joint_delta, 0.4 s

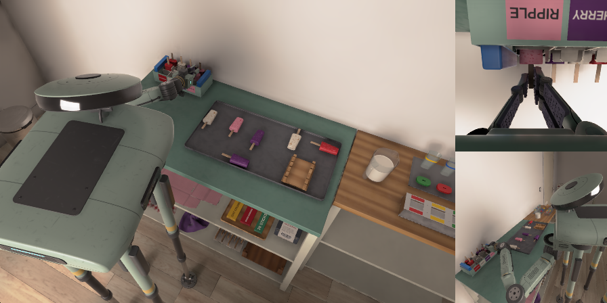R joints -65 80 85 128 -21 -55 -67, 837 -42 112, 95 -20 -25, 21 98 0, 9. Torso joints 617. Base. Camera -385 -463 1124, 60 12 -79, 22 -98 2

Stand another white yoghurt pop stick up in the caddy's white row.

R500500500500500500500512 B500500500
